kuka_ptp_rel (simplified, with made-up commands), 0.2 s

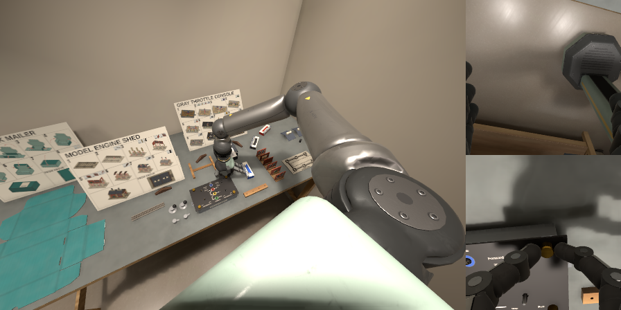R joints 87 42 -117 95 -62 -5 -118, 514 -268 57, 0 -1 -100, -18 -98 1, 12, tips 0 -11 144, 23 95 136, 0 18 146, -23 98 133. L joints 12 146 -26 128 -48 37 -146, 318 483 384, 0 0 -100, 0 -100 0, 126, tips 0 76 145, 23 -74 147, 0 -74 147, -23 -74 147. Torso joints 867. Base. Head -34 49. Camera 119 -44 741, 54 -37 -75, -57 -82 0

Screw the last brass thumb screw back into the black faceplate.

R: PTP_REL {A1 1.67, A2 -0.47, A3 -2.72, A4 0.48, A5 1.73, A6 0.86, A7 -12.49}
R: GRIP(0.2)
R: SET_thumb({thumb_x 0.0, thumb_y 4.7, thumb_z -2.0})
R: SET_index({index_x 0.0, index_y -8.0, index_z 5.3})
R: SET_middle({middle_x 0.0, middle_y -7.0, middle_z -2.9})
R: SET_ring({ring_x 0.0, ring_y -6.2, ring_z 6.2})
L: PTP_REL {A1 0.04, A2 0.03, A3 0.03, A4 0.06, A5 -0.01, A6 0.00, A7 0.05}
